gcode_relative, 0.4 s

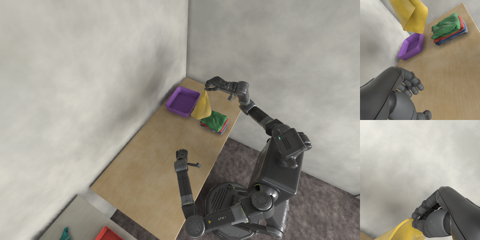R 530 -276 532, 64 0 -77, 77 0 64, 0, tips 16 40 125, 23 53 126, 4 53 126, -13 47 122, -28 49 109. L 492 94 202, 6 -13 -99, -42 89 -14, 41, tips 15 -19 124, 21 -75 125, 4 -74 125, -12 -75 122, -28 -77 109. Base. Camera 249 593 1383, 29 -52 -80, -87 -49 0

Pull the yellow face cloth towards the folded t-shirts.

T2 G91 G1 X0.0 Y0.0 Z0.0 A0.0 B0.0 C0.0 S40.9
